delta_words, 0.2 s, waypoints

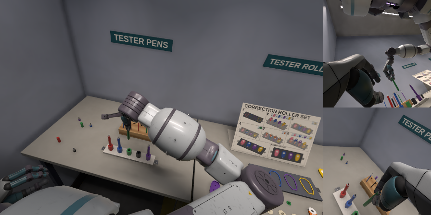R -117 533 550, -2 100 9, -22 -9 97, 0, tips 21 44 153, 24 71 155, 9 55 79. L -418 632 322, 74 26 62, -20 97 -17, 30, tips 22 -33 154, 30 -83 155, 6 -84 154. Base. Camera 1598, 5 60 80, 100 -8 0

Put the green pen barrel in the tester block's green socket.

R right 2 down 27 near 10 tipnear 1t501508498i501493498m500500500 L away 1 tipaway 0 open 1t500500500i500500500m500500500 B500500500
